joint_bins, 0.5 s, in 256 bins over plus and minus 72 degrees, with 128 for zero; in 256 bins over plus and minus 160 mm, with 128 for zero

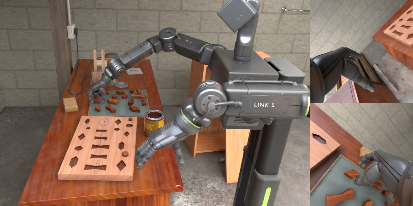R joints 102 49 -124 84 70 -37 51, 633 -306 60, 0 0 -100, 100 -2 0, 39, tips 12 13 104, 20 65 105, 6 65 106, -8 34 55, -18 33 50. L joints 47 127 -40 123 112 -50 8, 353 446 272, 0 0 -100, -100 0 0, 81, tips 13 10 103, 18 -89 104, 3 -90 105, -11 -90 102, -24 -88 86. Torso joints 789. Base. Camera 393 1040 720, -3 -90 -44, -100 1 4

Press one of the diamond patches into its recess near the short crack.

122 126 128 126 123 132 132 124 128 128 128 128 128 128 128 128 128 128 128 128 128 128 128 128 128 128 128 128 128 128 255 128 128 128 128 128 128 128 128 128 128 128 128 128 128 128 128 128 128 128
